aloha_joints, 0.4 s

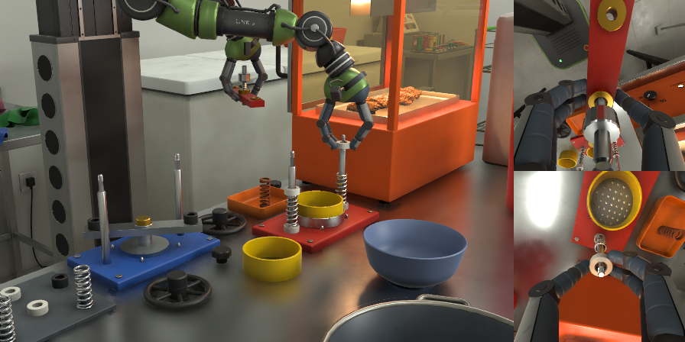R joints -38 27 57 -13 -45 -159, 573 143 165, 0 0 -100, -92 -40 0, 21, tips 0 -19 145, 12 19 146, -12 19 146. L joints -31 -44 133 -40 -90 -88, 210 229 213, 0 0 -100, 49 87 0, 29, tips 0 25 145, 12 -21 145, -12 -22 146. Torso joints 837. Base. Camera 1282 -932 488, -63 72 -29, 75 66 0
[-0.533, -0.766, 2.314, -0.699, -1.563, -1.543, 0.23, 0.000, 0.025, 0.145, 0.012, -0.021, 0.145, -0.012, -0.022, 0.146, -0.664, 0.476, 0.988, -0.230, -0.794, -2.780, 0.17, 0.000, -0.019, 0.145, 0.012, 0.019, 0.146, -0.012, 0.019, 0.146, 0.837, 0.000, 0.000, 0.000]

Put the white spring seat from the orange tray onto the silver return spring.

[-0.535, -0.767, 2.318, -0.700, -1.567, -1.544, 0.11, 0.000, -0.010, 0.128, 0.012, 0.006, 0.133, -0.012, 0.007, 0.133, -0.664, 0.482, 0.954, -0.238, -0.766, -2.770, 0.05, 0.000, -0.009, 0.141, 0.012, 0.010, 0.143, -0.012, 0.011, 0.144, 0.837, 0.000, 0.000, 0.000]
